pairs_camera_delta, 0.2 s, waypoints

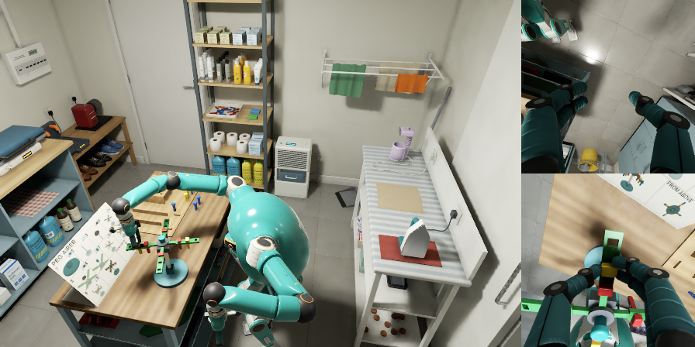R -571 325 1524, 6 80 60, -31 -55 77, 16, tips 0 -17 145, 12 14 146, -12 18 147. L -145 578 1190, 1 82 57, 13 57 -81, 59, tips 0 39 145, 12 -37 146, -12 -37 146. Base. Camera 2201, -2 -81 -58

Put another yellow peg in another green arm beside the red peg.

R: position x=+0 y=+0 z=+0 grip=+1 thumb thumb_x=+0 thumb_y=-2 thumb_z=+0 index index_x=+0 index_y=+1 index_z=+0 middle middle_x=+0 middle_y=+1 middle_z=+0 | L: grip=+1 thumb thumb_x=+0 thumb_y=+0 thumb_z=+0 index index_x=+0 index_y=+0 index_z=+0 middle middle_x=+0 middle_y=+0 middle_z=+0 | base forward=+0 left=+0 turn_left=+0.0
